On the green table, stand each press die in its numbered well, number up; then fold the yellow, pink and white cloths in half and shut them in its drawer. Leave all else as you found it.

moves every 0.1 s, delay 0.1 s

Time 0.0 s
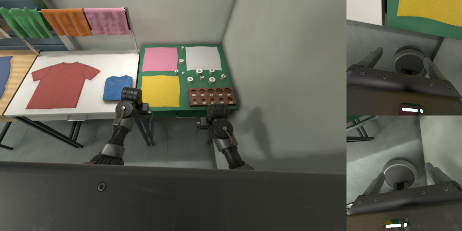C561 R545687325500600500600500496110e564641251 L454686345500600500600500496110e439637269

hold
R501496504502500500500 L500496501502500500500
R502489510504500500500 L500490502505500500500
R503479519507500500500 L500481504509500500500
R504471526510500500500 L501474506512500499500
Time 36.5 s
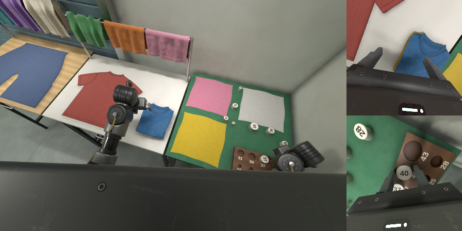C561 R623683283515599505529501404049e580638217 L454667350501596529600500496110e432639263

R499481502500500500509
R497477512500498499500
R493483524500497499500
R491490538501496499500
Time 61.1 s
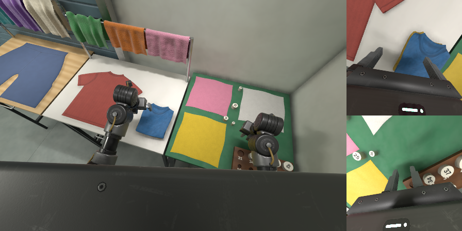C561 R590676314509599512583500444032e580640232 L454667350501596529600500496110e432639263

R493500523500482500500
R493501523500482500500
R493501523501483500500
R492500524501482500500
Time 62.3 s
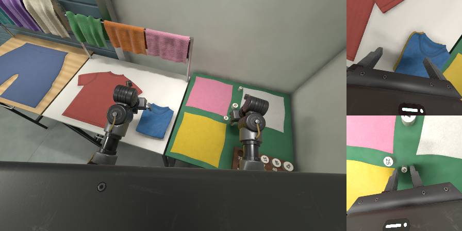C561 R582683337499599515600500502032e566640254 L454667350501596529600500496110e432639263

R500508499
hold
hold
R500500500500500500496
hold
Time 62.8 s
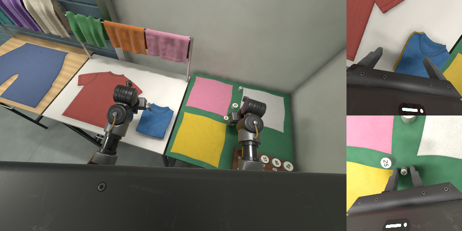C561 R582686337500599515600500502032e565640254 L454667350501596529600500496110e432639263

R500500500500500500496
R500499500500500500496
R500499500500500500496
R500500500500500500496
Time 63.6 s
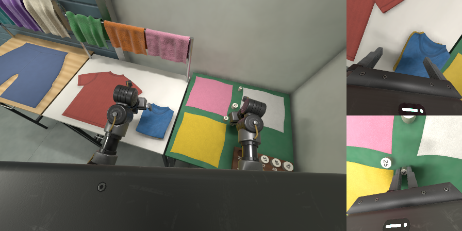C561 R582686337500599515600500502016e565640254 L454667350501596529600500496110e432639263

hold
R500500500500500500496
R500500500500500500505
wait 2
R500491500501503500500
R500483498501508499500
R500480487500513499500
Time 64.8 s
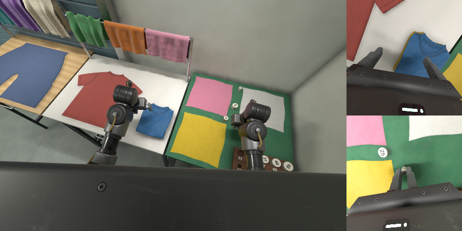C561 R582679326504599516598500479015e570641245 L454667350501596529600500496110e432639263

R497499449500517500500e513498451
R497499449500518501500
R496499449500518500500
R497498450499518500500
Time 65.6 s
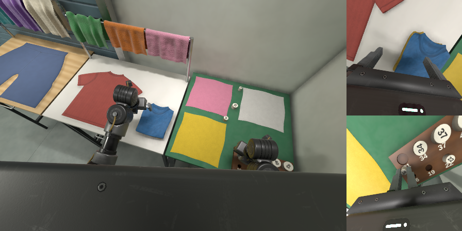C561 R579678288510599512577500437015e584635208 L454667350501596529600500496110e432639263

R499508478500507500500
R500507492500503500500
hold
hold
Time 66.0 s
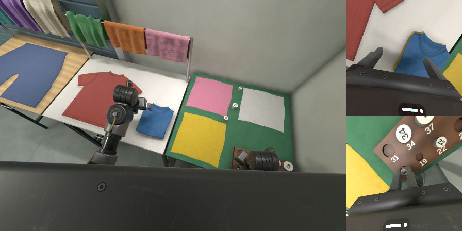C561 R579680280511599511571500430015e587631198 L454667350501596529600500496110e432639263

hold
hold
R499501500
R499503500
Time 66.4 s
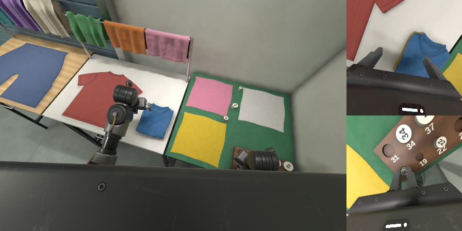C561 R579680280511599511571500430015e587631198 L454667350501596529600500496110e432639263

R499504500
R500504500
R500504500
R500505500
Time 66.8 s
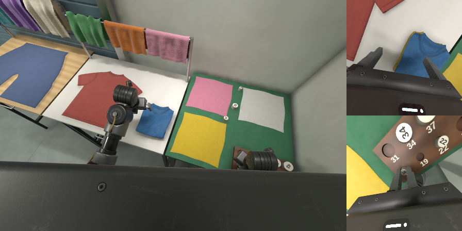C561 R579681280511599511571500430015e587631198 L454667350501596529600500496110e432639263

R500505500
R500504500
R500503500
R500503500
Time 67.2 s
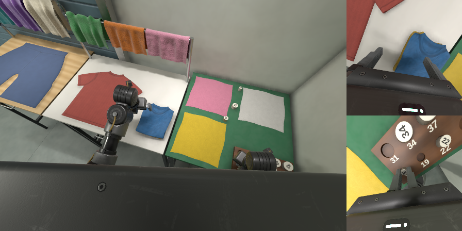C561 R579683280511599511571500430015e586631198 L454667350501596529600500496110e432639263

hold
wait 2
R500500500500500500511
hold
hold
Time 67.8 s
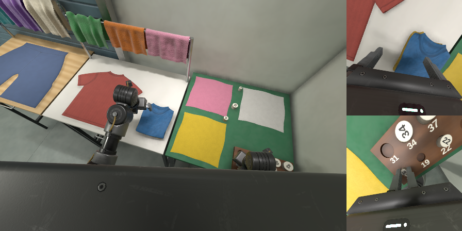C561 R579684280511599511571500430015e585631198 L454667350501596529600500496110e432639263

hold
hold
hold
R500490500
R500481502500500500515
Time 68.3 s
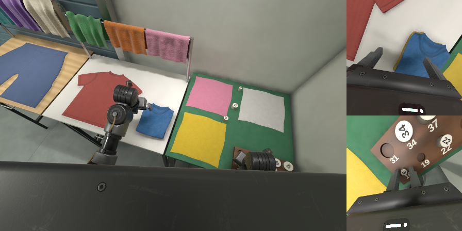C561 R579683280511599511571500430026e585631198 L454667350501596529600500496110e432639263

R499477511500501500500
R498482523
R497489536500502500500
R496496544499503500500
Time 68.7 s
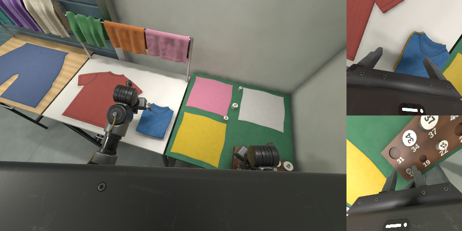C561 R578676286511599511570500429041e588633203 L454667350501596529600500496110e432639263

R496500548499504500500
R496501548500503500500
R496501548500503500500
R496501548500503500500
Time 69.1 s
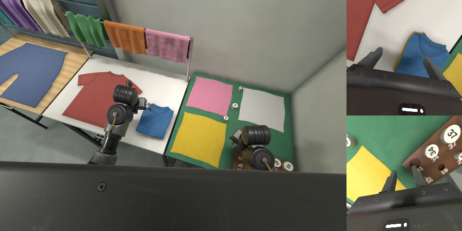C561 R577676303512599510567500426041e586638221 L454667350501596529600500496110e432639263

R496501548500503500500
R496501548500503500500
R496501547500503500500
R496501548501503501500
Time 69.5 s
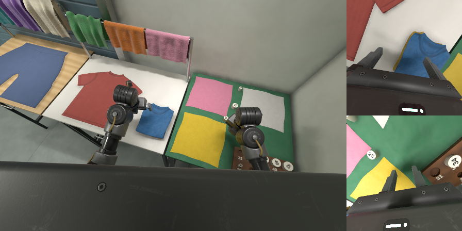C561 R575676322512599509564499423041e582640240 L454667350501596529600500496110e432639263

R496501548501503501500
R496502546501503500500
R497510538500503500500
R498519527
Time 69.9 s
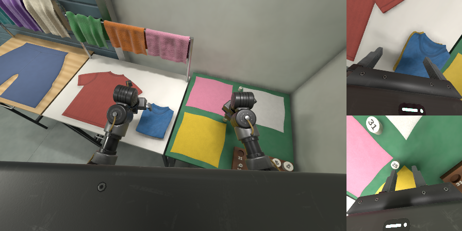C561 R574677340512599509561500421041e578638258 L454667350501596529600500496110e432639263

R499524513
R500522504
R500514499
hold
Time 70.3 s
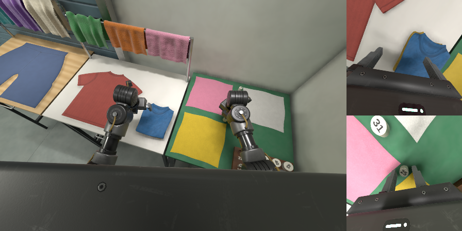C561 R574686345512599508560500420041e574637264 L454667350501596529600500496110e432639263

R500500500
hold
R500500500
R500500500500500500496
hold
R500500500500500500496
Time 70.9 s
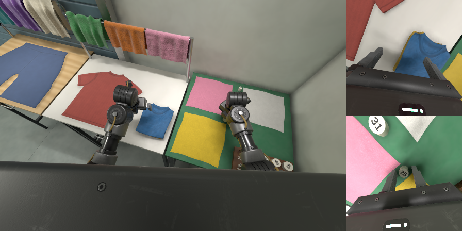C561 R574686345512599509560500420041e574637263 L454667350501596529600500496110e432639263

R500500500500500500496
hold
R500500500500500500496
R500500500500500500496
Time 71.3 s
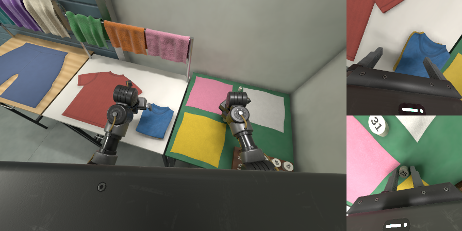C561 R574686345512599508560500420033e574637263 L454667350501596529600500496110e432639263

hold
R500500500500500500496
hold
R500499500500500500496
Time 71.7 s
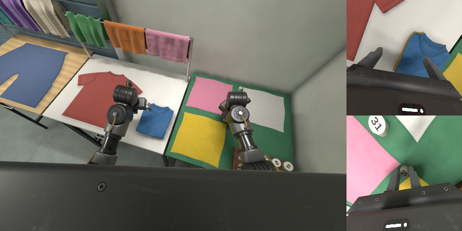C561 R574686345512599508560500420025e574637263 L454667350501596529600500496110e432639263

hold
R500500500500500500496
R500500499500500500505
hold
hold
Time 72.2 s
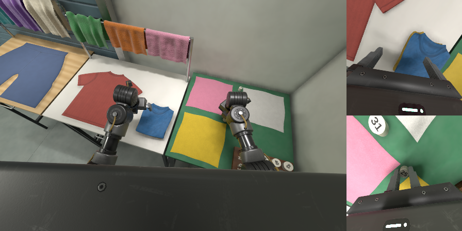C561 R574686345512599508560500420024e574637263 L454667350501596529600500496110e432639263

R500500500
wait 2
R500489500
R500479499
R503469495500501500500
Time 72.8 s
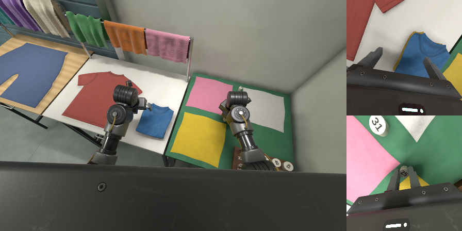C561 R574684345512599509560500420024e574637263 L454667350501596529600500496110e432639263

R506469488
R514478476500503500500
R520491465500504500500
R525499457500505500500
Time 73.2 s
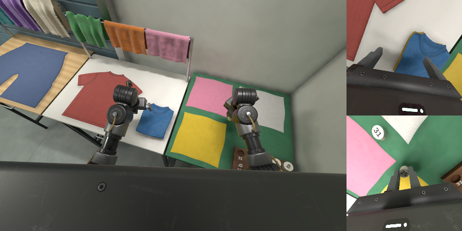C561 R577674339512599509558500419024e578637261 L454667350501596529600500496110e432639263

R526500455500505499500
R526500456500505499500
R525500457500505499500
R525501456499505500500
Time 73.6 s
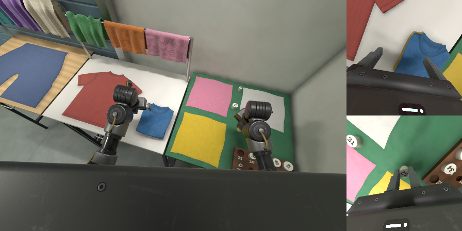C561 R587674322513599508553500415024e583639245 L454667350501596529600500496110e432639263

R525500456499505500500
R526500456500505500500
R526500456500505500500
R525501457500505500500
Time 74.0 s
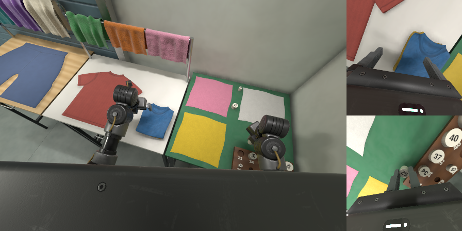C561 R596674305513599508547501412024e585639229 L454667350501596529600500496110e432639263

R525500457499505499500
R525500456500505499500
R525500457500505499500
R525501456500505500500
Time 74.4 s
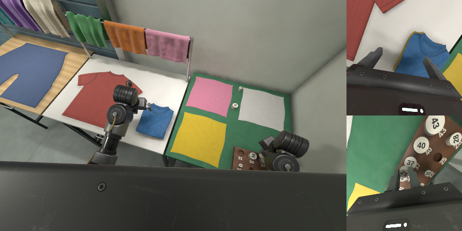C561 R606674288514599507541501409024e582638214 L454667350501596529600500496110e432639263

R525501457499505500500
R523504459499505500500
R520507464500505499500
R513513476
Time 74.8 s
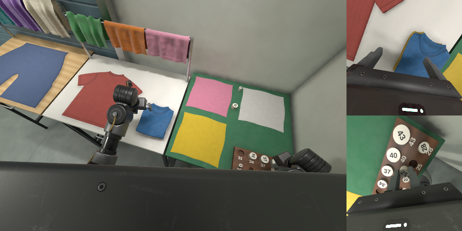C561 R615675272514599506535501406024e574636205 L454667350501596529600500496110e432639263

R506516489
R502513498
hold
hold
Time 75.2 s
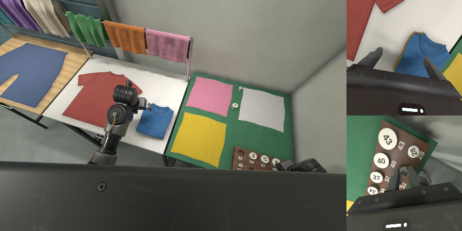C561 R618680268515599506533500406024e566637205 L454667350501596529600500496110e432639263

hold
hold
R499501501
R498503501
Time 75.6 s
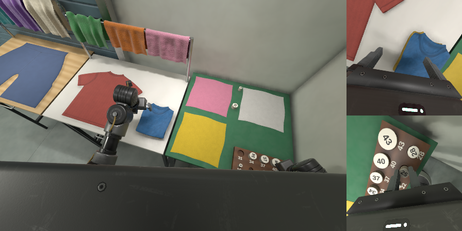C561 R618680268515599506533500406024e566637205 L454667350501596529600500496110e432639263

R499504501
R499504500
R500504500
R500505500
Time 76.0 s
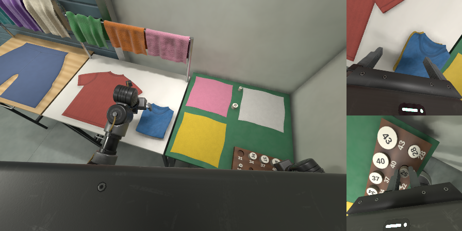C561 R617681268515599506533500406024e565637205 L454667350501596529600500496110e432639263

R500505500
R500504500
R500504500
R500503500
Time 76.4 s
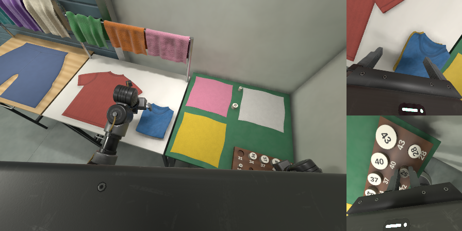C561 R617683268515599506533500406024e563637206 L454667350501596529600500496110e432639263

R500502500
hold
hold
R500500500500500500511
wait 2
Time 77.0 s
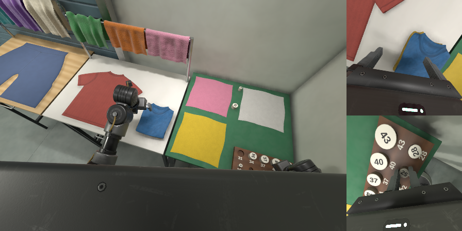C561 R617684268515599506533500406024e562638207 L454667350501596529600500496110e432639263

hold
hold
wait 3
R500490500
R499480502500500500512
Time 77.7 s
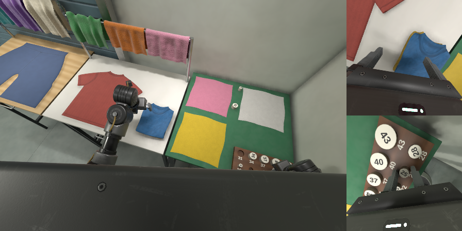C561 R617684268515599506533500406035e562637207 L454667350501596529600500496110e432639263

R497476512500498500500
R493481525500496500500
R490489538500494501500
R488496546500493501500
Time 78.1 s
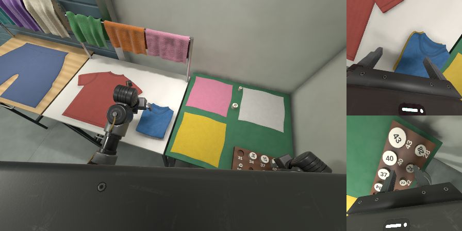C561 R616676274515599506536500407047e572636205 L454667350501596529600500496110e432639263

R486500551500493501500
R486501552500493500500
R486500551500492500500
R486500550500492500500
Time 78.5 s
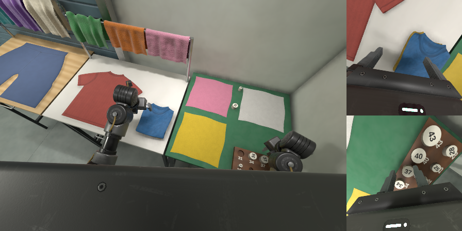C561 R611676293514599507545500410047e581638216 L454667350501596529600500496110e432639263

R486500550500492500500
R486501550500493500500
R486501551501493501500
R486501550501493501500
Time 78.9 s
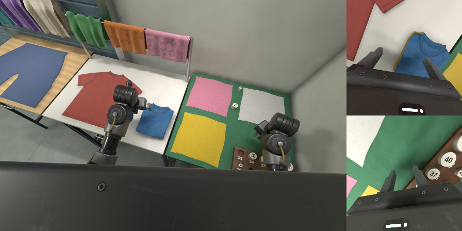C561 R606676312513599507553499415047e584639232 L454667350501596529600500496110e432639263

R486500550501492501500
R486500550500492500500
R486500550500493500500
R486500549500493500500
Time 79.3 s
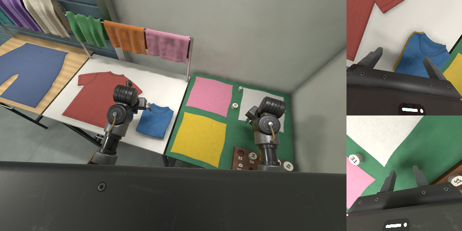C561 R600676331512599509562500421047e583639250 L454667350501596529600500496110e432639263

R486500549501493500500
R485500550501492500500
R486500550501492500500
R486502549500492500500
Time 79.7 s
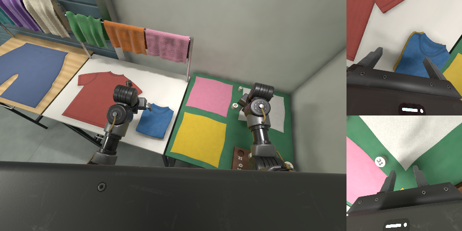C561 R595677350511599510569500428047e580635267 L454667350501596529600500496110e432639263

R489510540500494500500
R492518530500496500500
R495523516
R498522506501499500500
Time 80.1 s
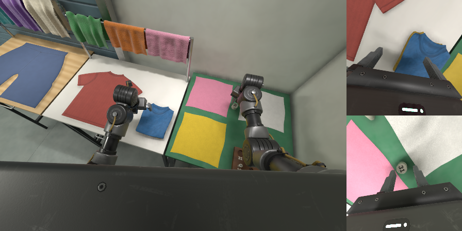C561 R591681365510599510574499433047e575629282 L454667350501596529600500496110e432639263

R500515500
hold
hold
R500500499
hold
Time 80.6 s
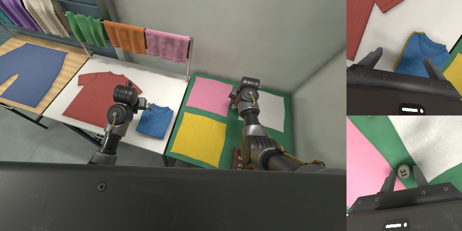C561 R591686366510599511575500433047e574628283 L454667350501596529600500496110e432639263

R500500499500500500496
hold
R500500500500500500496
R500500500500500500496
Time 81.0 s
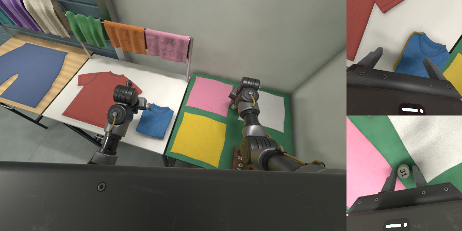C561 R591686366510599511575500433043e574629283 L454667350501596529600500496110e432639263

hold
R500500500500500500496
hold
R500500500500500500496
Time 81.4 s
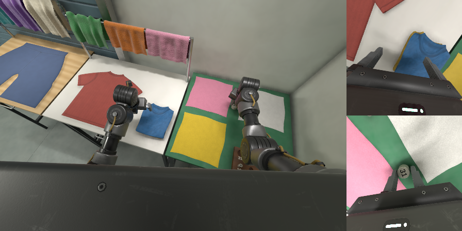C561 R591686366510599511575500433035e574629283 L454667350501596529600500496110e432639263

hold
R500500500500500500496
hold
R500500500500500500496
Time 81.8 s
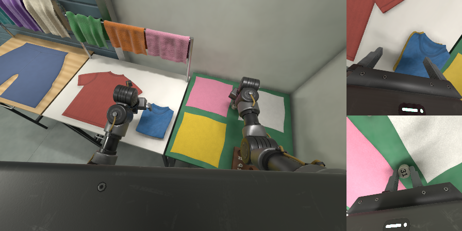C561 R591686366510599511575500433030e574628283 L454667350501596529600500496110e432639263

R500500500500500500505
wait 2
R500489500
R500478499
R500469494500501500500
R498469485500502500500
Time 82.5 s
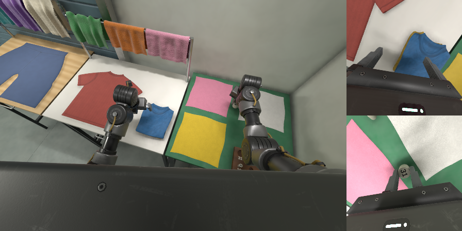C561 R591681365510599511575500433030e574629283 L454667350501596529600500496110e432639263

R497479471500503500500
R496490458500504500500
R495499450499505501500
R495500448499505501500
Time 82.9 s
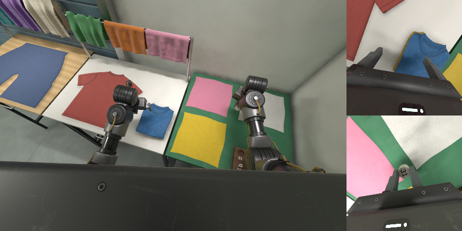C561 R589674354511599511572500430030e578633274 L454667350501596529600500496110e432639263

R495501448499505500500
R495501448499505500500
R496501448500506500500
R495501449500506500500
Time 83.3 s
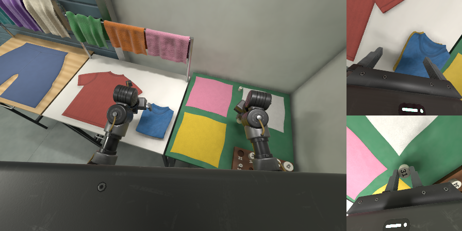C561 R588674334511599510567500426030e581638256 L454667350501596529600500496110e432639263

R495501449500506500500
R495500449499505500500
R495500449499505500500
R495501450499505500500e515494454
